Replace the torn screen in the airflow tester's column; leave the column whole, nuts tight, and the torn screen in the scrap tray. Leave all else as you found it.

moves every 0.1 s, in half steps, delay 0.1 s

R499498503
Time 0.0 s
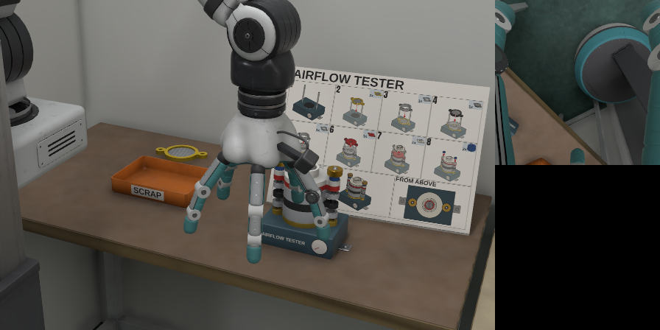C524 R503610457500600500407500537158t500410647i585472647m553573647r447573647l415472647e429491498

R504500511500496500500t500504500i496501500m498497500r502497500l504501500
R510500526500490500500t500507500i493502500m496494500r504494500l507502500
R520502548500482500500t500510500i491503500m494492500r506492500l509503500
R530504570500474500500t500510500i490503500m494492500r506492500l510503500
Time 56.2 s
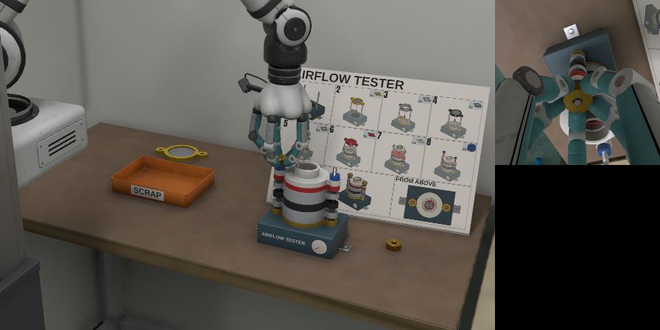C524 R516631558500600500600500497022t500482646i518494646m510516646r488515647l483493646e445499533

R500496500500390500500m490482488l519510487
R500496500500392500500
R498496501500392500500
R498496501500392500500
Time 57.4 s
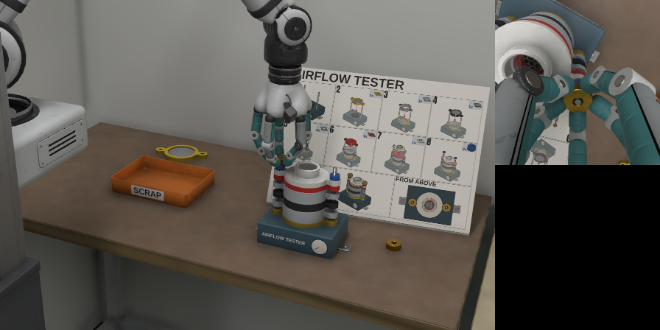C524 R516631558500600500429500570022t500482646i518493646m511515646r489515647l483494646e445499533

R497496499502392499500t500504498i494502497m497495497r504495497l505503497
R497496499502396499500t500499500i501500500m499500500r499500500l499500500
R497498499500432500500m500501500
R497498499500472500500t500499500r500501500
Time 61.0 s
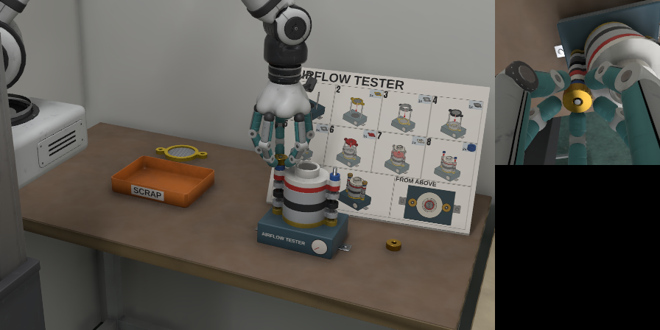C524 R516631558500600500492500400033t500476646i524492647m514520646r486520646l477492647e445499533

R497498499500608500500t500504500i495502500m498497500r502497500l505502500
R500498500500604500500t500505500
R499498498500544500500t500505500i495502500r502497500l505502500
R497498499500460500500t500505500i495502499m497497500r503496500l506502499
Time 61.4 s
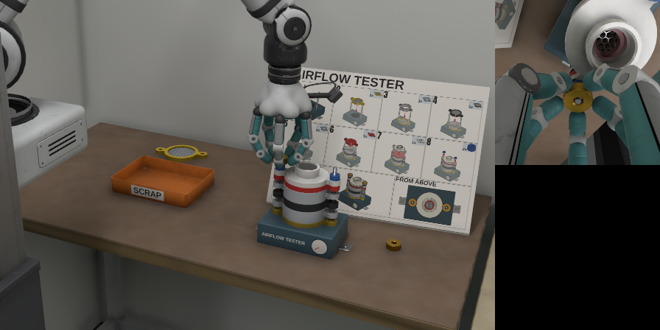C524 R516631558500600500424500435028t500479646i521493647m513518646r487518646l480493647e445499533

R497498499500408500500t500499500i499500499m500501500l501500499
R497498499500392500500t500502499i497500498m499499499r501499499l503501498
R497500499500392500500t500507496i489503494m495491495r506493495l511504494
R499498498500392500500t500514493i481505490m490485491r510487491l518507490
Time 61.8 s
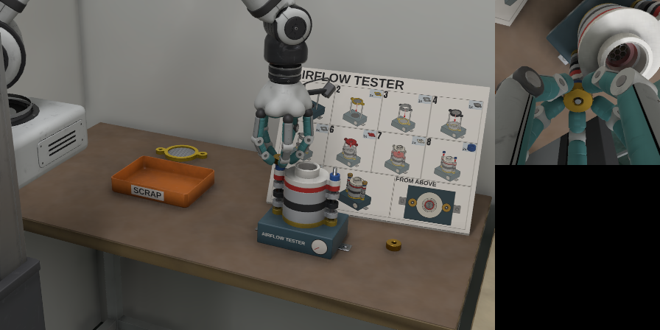C524 R516631558500600500464500407026t500480647i520494647m512518646r488516647l481493647e445499533

R499498498500392500500t500516491i478506487m488482488r512484488l521509487
R499498498500392500500t500515492i479506488m489483489
R499496498502392499500t500514492
R499496498502390499500i480507488
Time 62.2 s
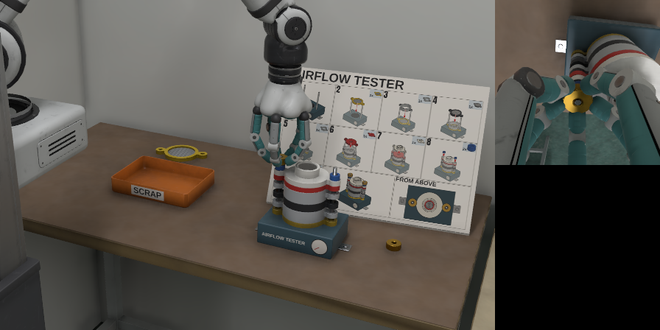C524 R516631558500600500541500409022t500482646i517494646m511516646r488516646l482493646e445499533

R499496498500390500500m490483489
R499496498500392500500
R500496500500392500500
R500496500502392499500
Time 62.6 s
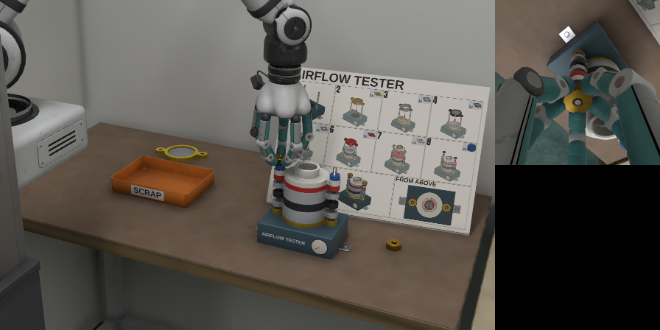C524 R515631558500600500594500466022t500482646i517494646m511516646r488516646l482493646e445499533

R500496500502392499500
R500496500500392500500
R500496500499392498500
R500496500500392500500
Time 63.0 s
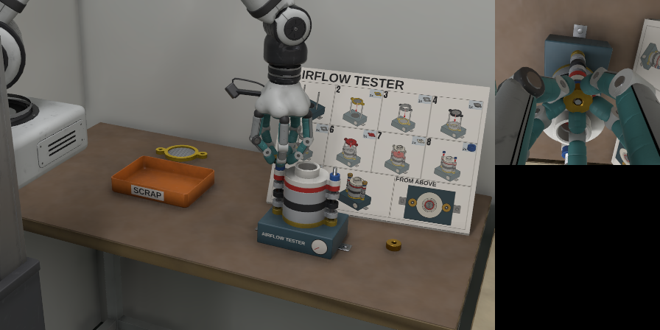C524 R515631558499600500590500543022t500482646i517494646m511516646r488516646l482493646e445499533

R500496500500392500500
R500496500502390499500
R498496501502390499500
R499496503500392500500
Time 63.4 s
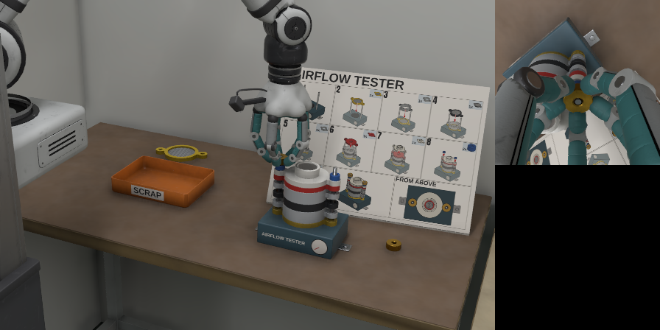C524 R516631558500600500532500595022t500482646i518494646m511516646r489516646l483493646e445499533

R499496503500392500500m491482489r511484489l520510488
R498496501500392500500
R498496501502392499500
R498498501502392499500
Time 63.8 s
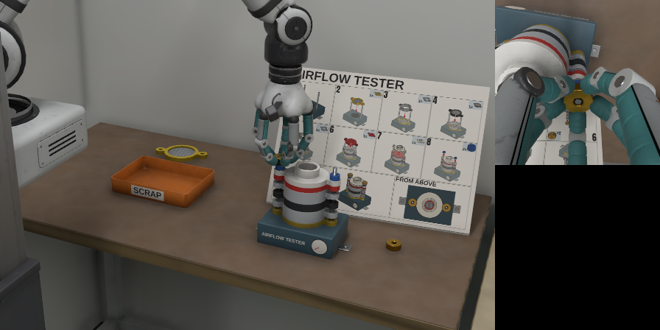C524 R516631558500600500455500589022t500482646i518494646m512516646r489516646l483494646e445499533

R496498501500392500500
R496496501500392500500t500508496i489504494m494490494r506491495l511505494
R496496499500392500500t500501500i499501500m499499500r500499500l501500500
R497498499500408500500t500499500i501500500m500501500r499500500l499500500
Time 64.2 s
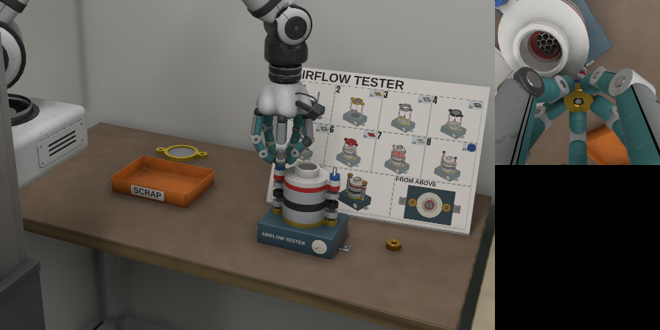C524 R516631558500600500405500530022t500482646i518494646m512516646r489516646l483494647e445499533

R497498499500448500500r500500499
Rt500499499m501500499r500501499l499500499
Ri500499499m501500499
Rt500497499i503499499m503502499r498503499l497500499
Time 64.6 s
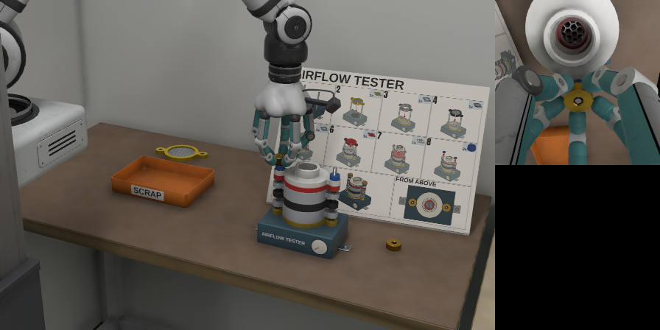C524 R516630558500600500401500487026t500480647i520494647m513518646r488517646l481493647e445499533

Rt500497500r498503500l497500500
R497498499500516500500m501502500r499502500
R497498499500556500500m500501501r499501501l498499500
R497498499500590500500t500499500m499500501r500500501
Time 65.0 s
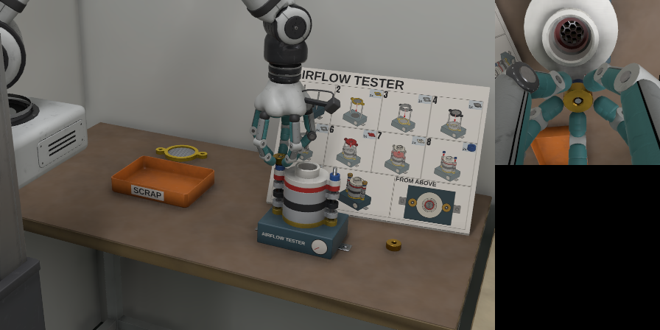C524 R516630558500600500400500492032t500477646i522493646m515519645r486520645l478493646e445499533

R497498499500604500500i501500501
R499498498500606500500r500500501
R500498500500606500500
R500498500499606498500
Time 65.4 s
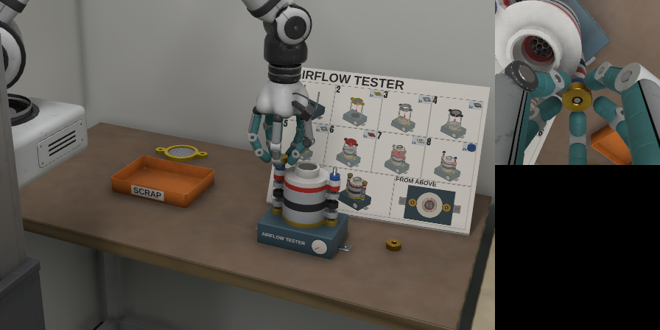C524 R516630558500600500419500559033t500476646i523492647m514520646r486520646l477492646e445499533

R497498499499606498500t500499501
R497498499500606500500
R497498499500606500500
R499498498500606500500
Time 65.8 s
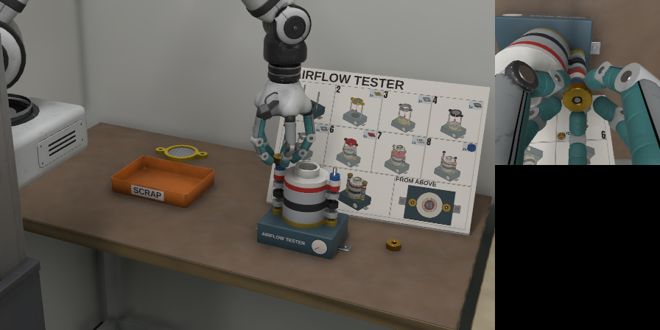C524 R516630558500600500484500599033t500475647i524492647m514520646r486520647l477492646e445499533

R497498499500606500500
R497498499500606500500
R497498499500606500500
R499498498500606500500
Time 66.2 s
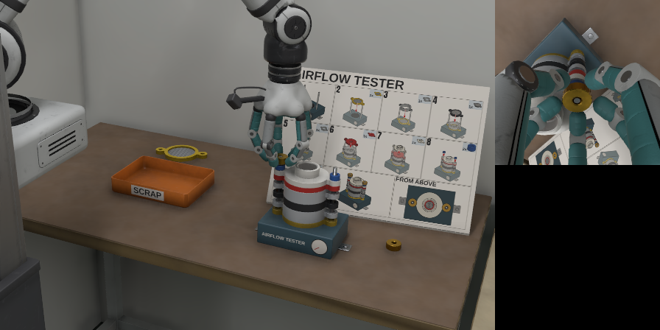C524 R516630558500600500558500581033t500475647i524492647m514520646r486520647l477492646e445499533

R499498498500606500500
R499500498500606500500
R498498501500606500500
R498498501499606498500
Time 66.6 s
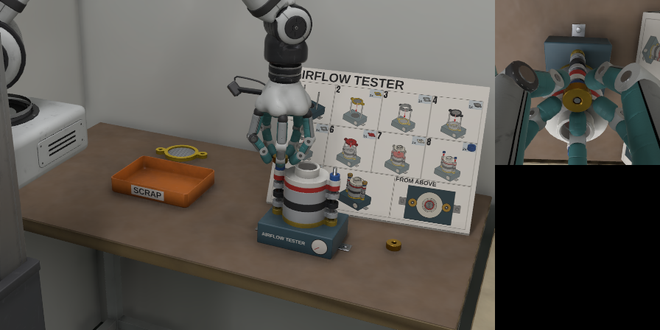C524 R516630558500600500599501516033t500475647i524493647m514520646r486520647l477492646e445499533

R497498499499606498500
R497498499500606500500
R499498498502608499500
R499498498500608500500
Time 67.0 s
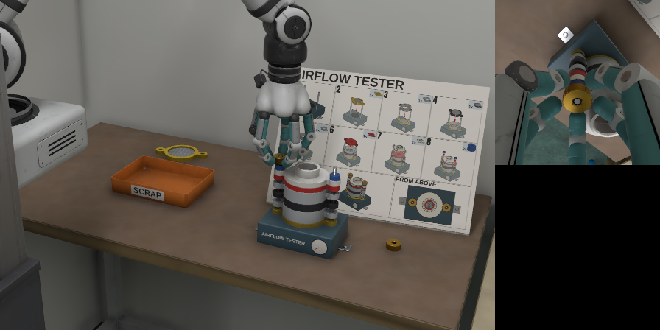C524 R516630558500600500582500442033t500475647i524493647m514520646r486520647l477492646e445499533

R497498499500606500500
R497498499500606500500
R497498499499606498500
R499498498499606498500t500504500i497501500m499498501r502497500l502501501
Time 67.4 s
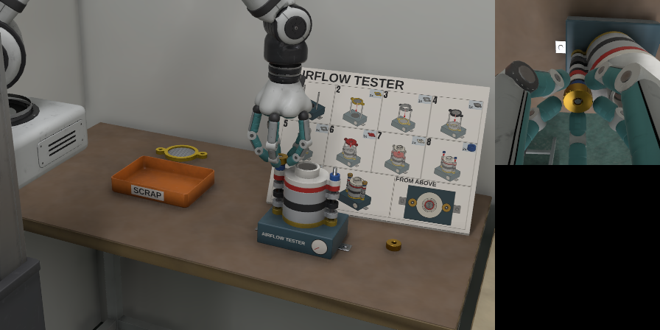C524 R516630558500600500516500401033t500475647i524493647m514520646r486520647l477492646e445499533

R497498499500606500500t500506500i495502500m497497501r503495500l504502501
R497498499500574500500t500506500i495502500m497496500l504502500
R499498498500494500500t500506500i494502500m496495500r503495500l506502500
R499498498500424500500t500501499i499500499m496495499r501499499l506502499
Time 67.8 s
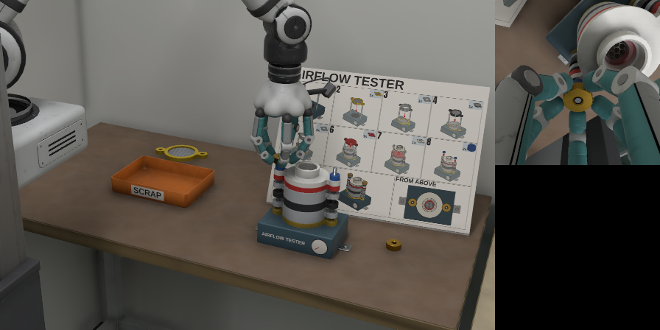C524 R516630558500600500449500414026t500480647i520494647m513517647r488517647l480494647e445499533

R497500499500396500500t500503498i496501498m498496498r503497498l504501498
R497500499500394500500t500509495i488503494m494489493r508490493l511504493
R500498500500394500500t500515492i481506489m490483488r513484489l518507488
R500498500502394499500t500517491i478507487m488481486r514482487l521508487
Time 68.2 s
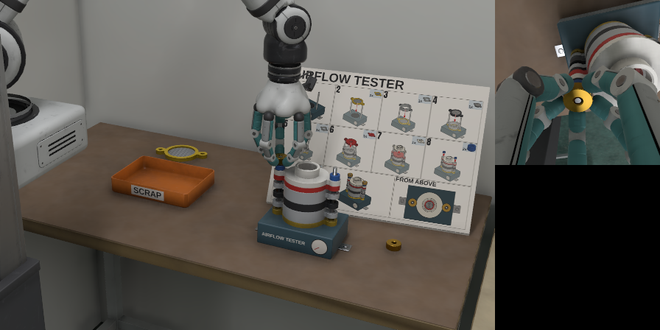C524 R516630558500600500511500401023t500481647i519494647m511516647r488516647l481494647e445499533

R500498500502394499500
R499496498500394500500i480506488
R499496498500392500500
R500496500500392500500
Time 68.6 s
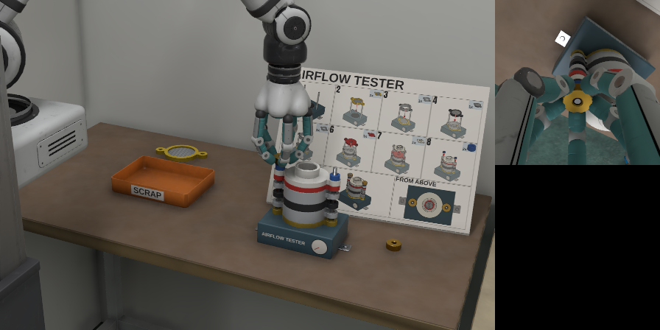C524 R516630558500600500578500437022t500482646i518494646m510516646r489515646l482494646e445499533

R500496500500394500500
R500496500500394500500
R500496500500394500500
R500496500500394500500
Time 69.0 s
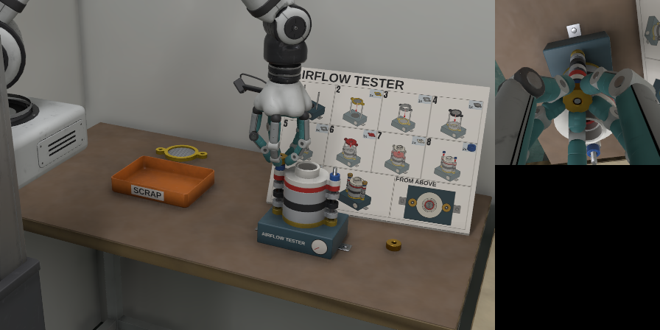C524 R516630558500600500599500511022t500482647i518494646m510516646r489515646l482494646e445499533

R500496500500394500500
R500496500502394499500m490481487l520509487
R498496501502394499500
R498496501500394500500
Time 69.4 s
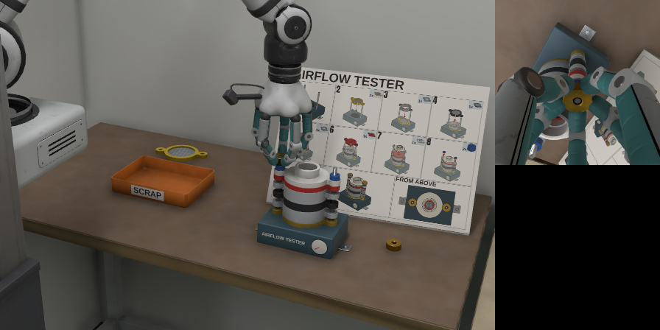C524 R516630558500600500563500578021t500482647i518494646m510516646r489515646l482494646e445499533

R498496501500392500500
R498496501500392500500
R498496501500394500500
R497498499500394500500
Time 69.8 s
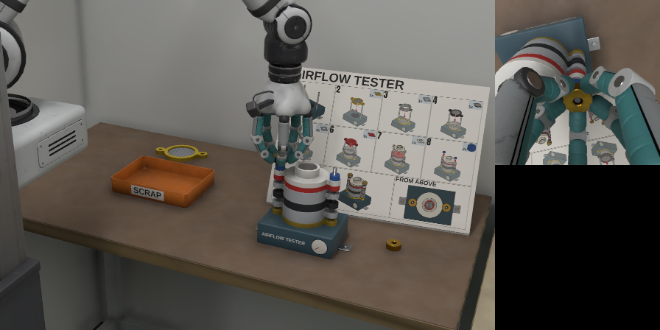C524 R516630558500600500489500599021t500482647i518493646m511515646r489515646l482495646e445499533

R497498499500394500500i481509488r512482488l520507488
R497498499500394500500
R497498499502394499500
R497498499502394499500
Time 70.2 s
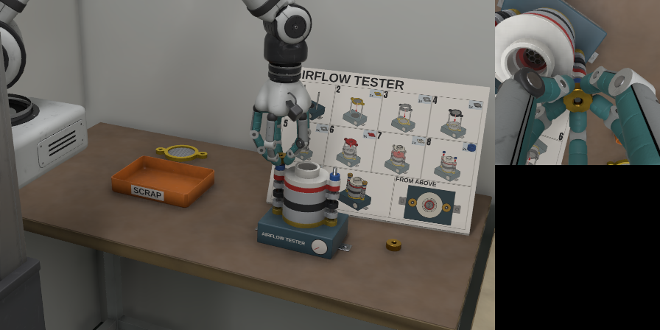C524 R516630558500600500422500563022t500482647i518494646m512515646r489516646l482494646e445499533

R497496499500394500500
R497494499500410500500
R498492501500450500500
R499492498
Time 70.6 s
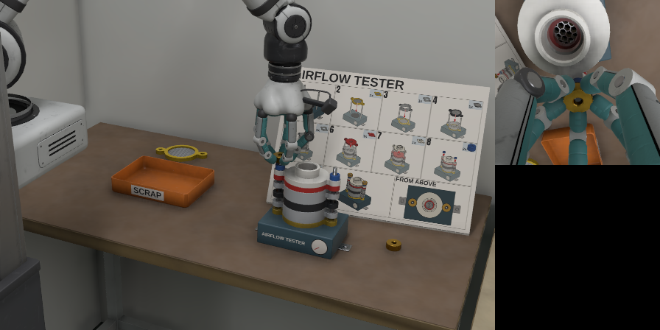C524 R516630558500600500400500494022t500482646i518494646m512515646r489516646l482494646e444499533

hold
hold
hold
R497484499i480509488m488482487r511481488
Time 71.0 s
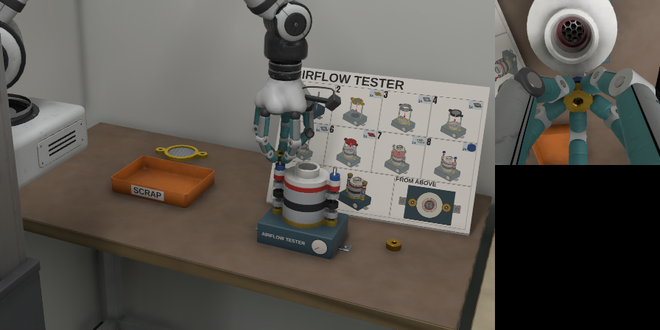C524 R516629558500600500401500488022t500482646i518494646m512515646r489516646l482494646e444498533

R496470501500502500500
R492464507500510500500
R488470515500524500500
R478494527500544500500
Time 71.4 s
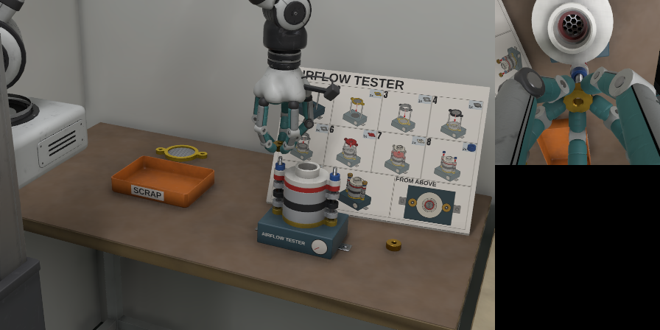C524 R515624559500600500400500493022t500482646i518494646m511516646r489515647l482494646e441496532

R469522539500564500500
R463542550500578500500
R460552555500584500500
R460564553500582500500
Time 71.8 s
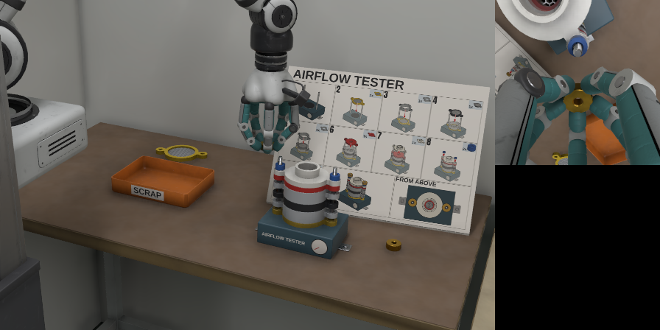C524 R509629568500600500409500541022t500482646i518494646m511516646r489515647l482494646e441497536

R461574546500576500500
R471584536502560499500
R479592525502542499500
R490594512502524499500
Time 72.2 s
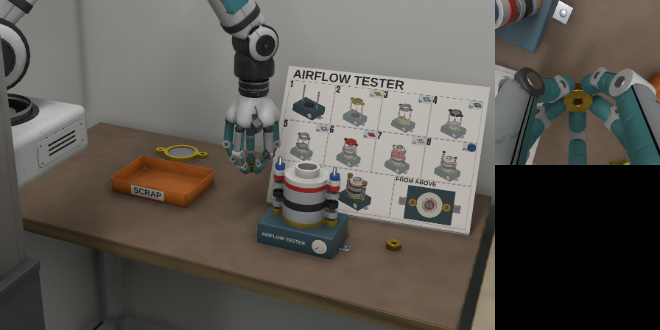C524 R502646578500600500439500579022t500482646i518494646m511516646r489515647l482494646e446503544

R495590504500510500500
R497574499
R497554499t500515492m489480487r512481487l519508488
R499534498502500499500
